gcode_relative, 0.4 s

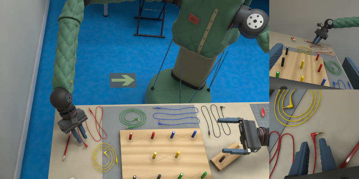R 996 -153 39, 13 53 -84, 97 -24 0, 19. L 771 344 252, 50 -86 -7, -86 -51 6, 110. Camera 1390 243 1122, -55 -26 -79, -53 85 9

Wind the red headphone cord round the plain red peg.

T1 G91 G1 X2.8 Y8.6 Z-3.7 A-0.1 B0.1 C-0.4 S19.4
